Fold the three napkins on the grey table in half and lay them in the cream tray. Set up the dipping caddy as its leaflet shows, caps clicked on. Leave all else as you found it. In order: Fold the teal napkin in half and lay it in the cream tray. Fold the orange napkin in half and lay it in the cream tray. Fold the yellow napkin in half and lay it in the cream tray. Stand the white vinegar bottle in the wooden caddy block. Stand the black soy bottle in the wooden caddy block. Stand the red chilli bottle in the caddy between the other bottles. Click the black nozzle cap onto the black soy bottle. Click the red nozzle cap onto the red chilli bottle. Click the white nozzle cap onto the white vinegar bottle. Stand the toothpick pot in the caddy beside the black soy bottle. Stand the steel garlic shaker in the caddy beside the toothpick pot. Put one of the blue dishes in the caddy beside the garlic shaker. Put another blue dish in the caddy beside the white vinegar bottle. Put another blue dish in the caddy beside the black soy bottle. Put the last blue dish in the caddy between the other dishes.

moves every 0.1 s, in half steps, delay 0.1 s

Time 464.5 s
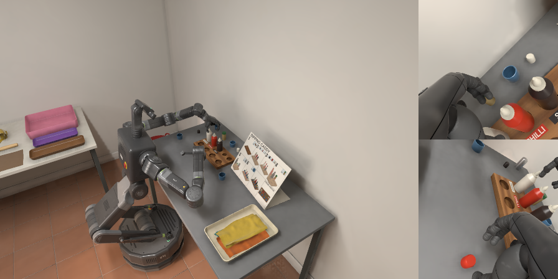C536 R474803595500600500500500600050t515514624i523579626m506579625r490540566l478539559e472775496 L498784673500600500406500466057t515489624i523417626m507417625r490460566l479461560e412773698

L439502577500498500500t500493499i500504499m500504499r500500499l500500499
L437502586t500502500i500501500m500501500r500500501l501500501
L437502586
L441504585t500502500i501500500m500501500
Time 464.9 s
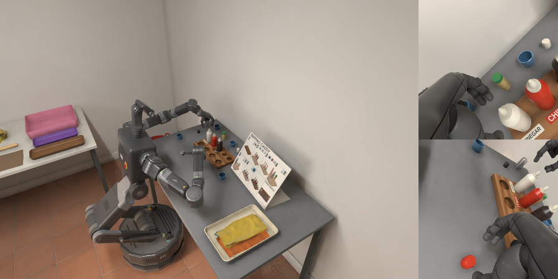C536 R474803595500600500500500600050t515514624i523579626m506579625r490540566l478539559e473775496 L487784688500600500406500466048t515483624i523421625m506420625r490460565l479461559e401775707

L446508581i500501500m500501500
L454518578t500498500
L456536577t500493500i500503500m500503500r500500498l500500499
R498502500 L461554574t500498500i500501500m500501500r500500499l500501500
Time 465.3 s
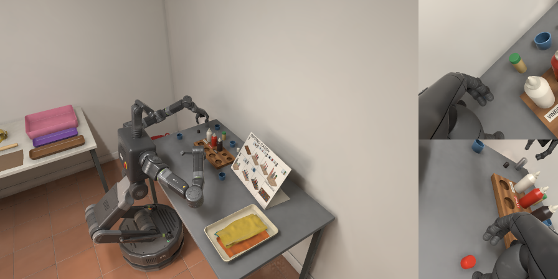C536 R473803595500600500500500600050t515514624i523579626m506579625r490540566l478539559e473775496 L477786704500600500406500466049t515485624i524421625m506421625r490460566l479461560e388777714

R498508500 L464566569t500492499i500505499m500504499r500500498l500500499
R498516500t500503500i500499500m500499500 L471574555502500500500t500502500i500501500m500501500r500500501l500500501e445528510
R498528498t500508499i500496499m500496499r500500499l501500499 L478580538e452528504
R498534498t500502500i500499500m500499500r500500501l501500500 L484580522
